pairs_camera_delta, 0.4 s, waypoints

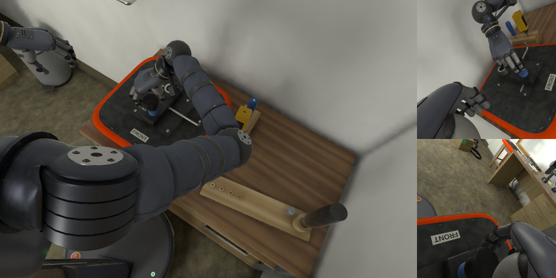R -196 -127 853, -6 42 90, -99 9 -10, 55, tips 15 12 124, 24 82 126, 6 82 126, -10 40 66, -21 39 59. L -439 -211 737, 3 39 92, -93 35 -11, 61, tips 15 -9 125, 21 -85 126, 4 -85 125, -12 -86 122, -27 -88 109. Base. Camera 902, 6 -43 -90

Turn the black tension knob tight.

R: position x=-1 y=-1 z=-1 rotation rx=+0.5 ry=-5.7 rz=-11.1 grip=-21 thumb thumb_x=+0 thumb_y=+6 thumb_z=+0 index index_x=+0 index_y=-5 index_z=-1 middle middle_x=+0 middle_y=-5 middle_z=-1 little little_x=+0 little_y=+0 little_z=+0 | L: position x=+0 y=+0 z=+0 rotation rx=+0.0 ry=+0.0 rz=+0.0 thumb thumb_x=+0 thumb_y=+0 thumb_z=+0 index index_x=+0 index_y=-1 index_z=+0 middle middle_x=+0 middle_y=+0 middle_z=+0 ring ring_x=+0 ring_y=+0 ring_z=+0 little little_x=+0 little_y=+0 little_z=+0 | base forward=+0 left=+0 turn_left=+0.0
